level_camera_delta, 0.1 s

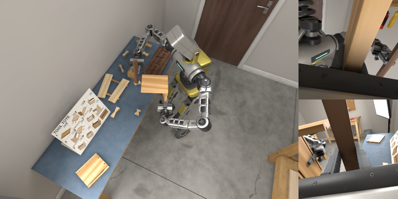R -73 1153 961, -4 0 -100, -100 0 4, 32. L 156 1260 800, 4 -3 100, -100 1 4, 18. Base. Camera 1473, 2 85 52, 100 -3 0

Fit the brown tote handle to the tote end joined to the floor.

R500500499500500500468 L500498500501500501482 B500500472
